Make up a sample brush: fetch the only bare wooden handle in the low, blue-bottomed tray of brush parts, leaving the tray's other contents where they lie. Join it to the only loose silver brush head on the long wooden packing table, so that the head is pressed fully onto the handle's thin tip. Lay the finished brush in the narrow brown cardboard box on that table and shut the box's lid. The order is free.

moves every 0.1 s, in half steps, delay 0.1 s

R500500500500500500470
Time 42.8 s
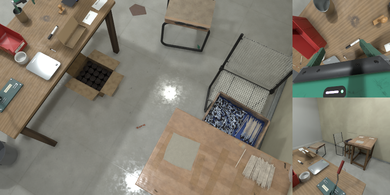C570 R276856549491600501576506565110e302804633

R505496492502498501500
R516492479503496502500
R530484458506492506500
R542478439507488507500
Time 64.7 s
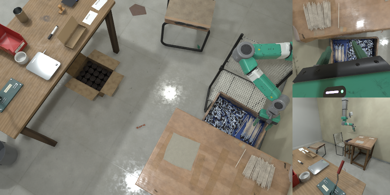C570 R669870333484591461408500538066e631806428

hold
R507516512
R515536524
R524560540
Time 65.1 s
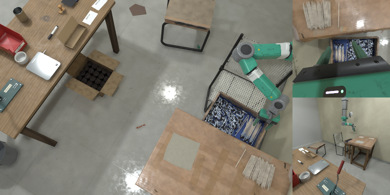C570 R670874336484591461407500538066e631808429

R530574549
R536584555
R538588558500498500500
R537590560
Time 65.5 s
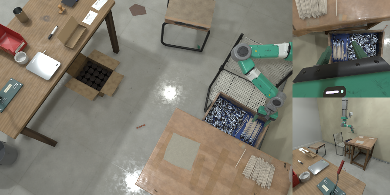C570 R677890346484591461407500538066e633819435

R537592560
R538590558e520564535
R537590557e525564535
R533594555e529562533
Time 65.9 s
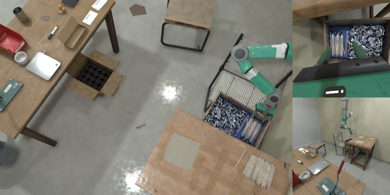C570 R684909358485591460407500537066e637832442

R527596546e529556526
R519602529e526556515
R509598515e524550504
R504578505e524544506
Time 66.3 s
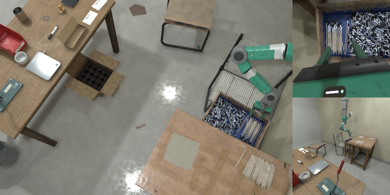C570 R688929365484591460407500537066e642843446

R501552503e539550532
R501528503e534540536
Re517520521
hold
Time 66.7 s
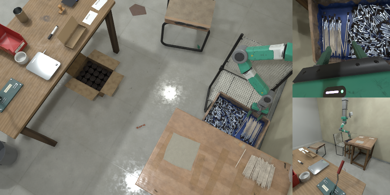C570 R689937365485591461407500537066e648850451

hold
R500500500
hold
hold
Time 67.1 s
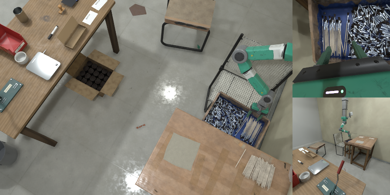C570 R689936365485591461407500537066e648850451

hold
R498520489500498500460
R494544477500498500460
R492568461500498500460e517538466
R492582457e523546460
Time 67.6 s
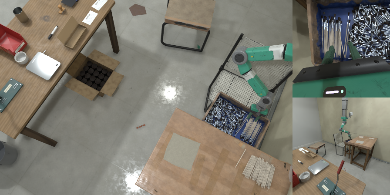C570 R688942362485591461407500536023e649854447

R492586457e527548458
R492576464e524540463
R494558480e519530474
R498540492e513520487
